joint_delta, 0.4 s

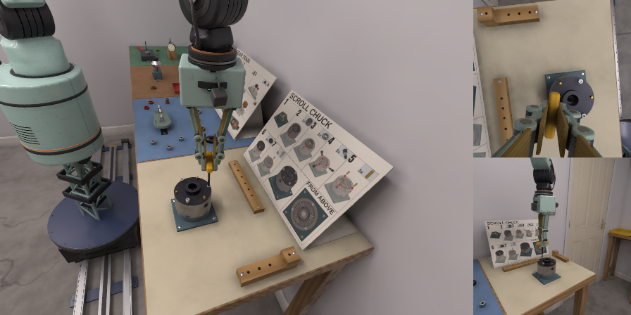R joints 108 41 97 0 42 -130, -219 -767 1049, 0 0 -100, -38 93 0, 14. Torso joints 220. Base. Camera -640 -920 1419, 77 15 -62, 27 -96 9

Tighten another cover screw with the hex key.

R503486513500500461496 B500500500
